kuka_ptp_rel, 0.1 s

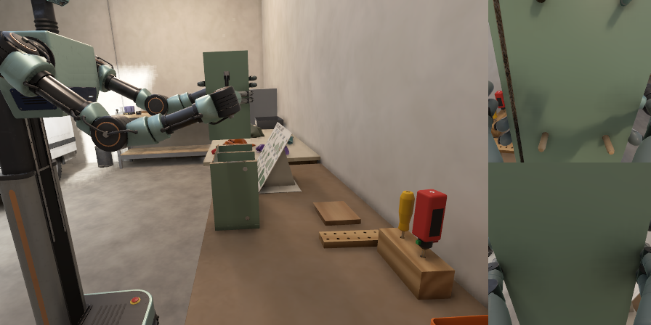R joints 44 6 64 96 -89 18, 641 -54 431, 6 100 3, 100 -6 0, 126, tips 0 -83 140, 12 82 141, -12 82 141. L joints 54 -7 56 85 -89 20, 644 -60 479, -5 -100 -1, -100 5 0, 126, tips 0 96 131, 12 -92 135, -12 -92 135. Torso joints 775. Base. Camera 608 -1079 458, 7 96 -25, 100 -9 -4

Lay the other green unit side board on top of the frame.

; hold
